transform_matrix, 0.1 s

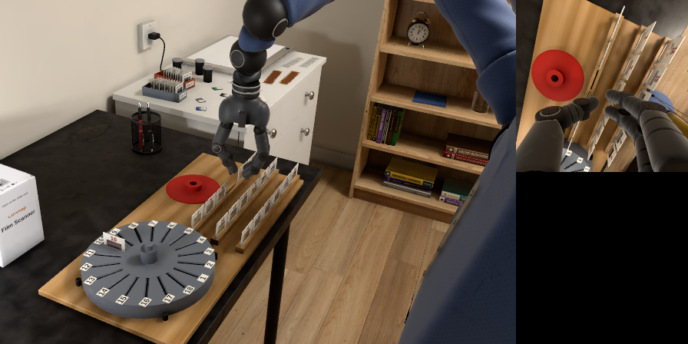R 653 -134 102, 1 1 -100, -88 -48 -1, 11, tips 0 -17 176, 15 16 178, -15 16 178. Camera 64 755 700, 45 -74 -50, -83 -55 7
matrix: 0.480 -0.877 0.007 0.653 -0.877 -0.480 0.006 -0.134 -0.002 -0.009 -1.000 0.102; gripper: 0.011; thumb: 0.000 -0.017 0.176; index: 0.015 0.016 0.178; middle: -0.015 0.016 0.178

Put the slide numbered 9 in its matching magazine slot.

matrix: 0.304 -0.953 0.009 0.643 -0.953 -0.304 -0.003 -0.183 0.005 -0.008 -1.000 0.100; thumb: 0.000 -0.018 0.176; index: 0.015 0.015 0.178
